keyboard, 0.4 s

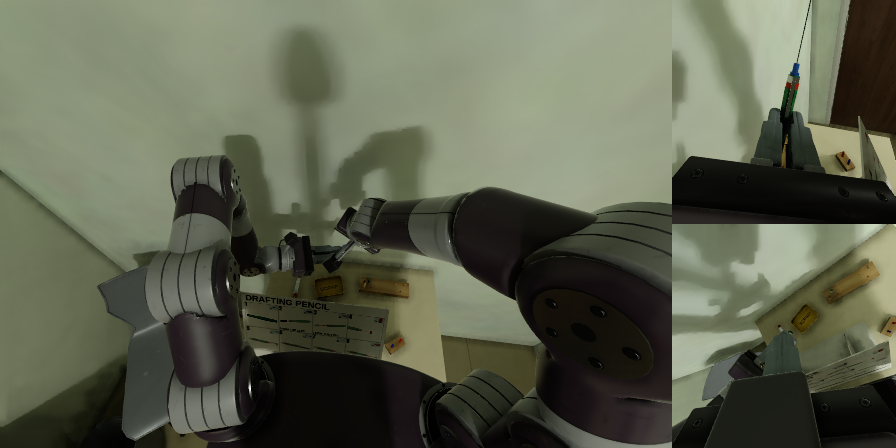R 43 501 376, -8 84 54, 84 35 -43, 0. L 1 617 399, 95 21 23, 17 26 -95, 12. Base. Camera 980, 0 78 63, 100 0 0

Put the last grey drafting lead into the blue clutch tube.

R> a2 f7 w1 L> x12
